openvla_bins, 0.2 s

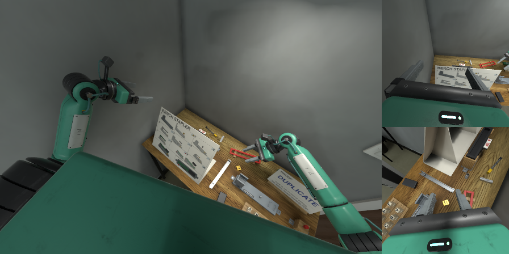R 303 154 721, -66 43 62, 2 -81 59, 52. L -213 -150 566, 53 -16 83, 73 60 -34, 110. Base. Camera 836, 0 -60 -80

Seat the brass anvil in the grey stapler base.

130 154 154 128 130 110 122 128 128 128 128 128 128 255 128 128 128
